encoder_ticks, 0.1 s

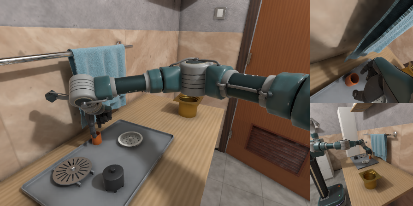R joints 87 26 -94 69 -128 93 -76, 693 -174 71, 3 -1 -100, 51 -86 2, 31, tips 15 15 125, 15 78 125, 6 44 74, -10 40 66, -22 39 60. Torso joints 592. Base. Camera 245 181 418, 45 -80 -40, -87 -50 2
3040,2340,984,2838,588,3105,1187,31,15,15,125,15,78,125,6,44,74,-10,40,66,-22,39,60,592,0,0,2048

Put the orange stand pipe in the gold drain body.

3038,2334,983,2821,587,3098,1180,31,15,15,125,14,78,125,6,44,74,-10,40,66,-21,39,60,592,0,0,2048
